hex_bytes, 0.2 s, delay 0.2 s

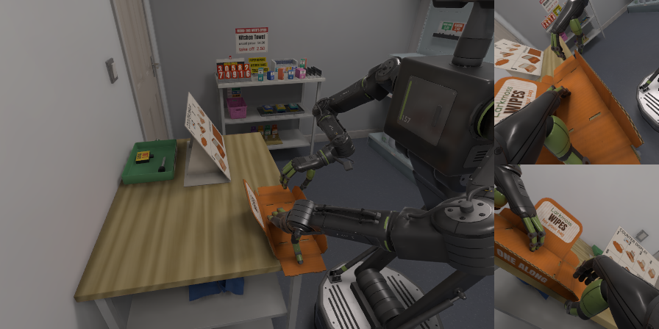R 152 577 788, -39 92 -7, -91 -39 -13, 45, tips 15 17 125, 21 77 126, 4 77 126, -12 77 122, -27 77 109. L 114 616 569, -1 100 1, 19 1 -98, 96, tips 15 35 107, 21 -127 109, 5 -130 107, -13 -129 106, -30 -124 85. Base. Camera 1433, -1 52 85, 100 2 0

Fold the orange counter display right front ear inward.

8118ED8588347FF7FDA9D8008207FE8007E67F48007E27FD800800800800800800800800800800800800000800800800800800800800800800800800800800800800800800800
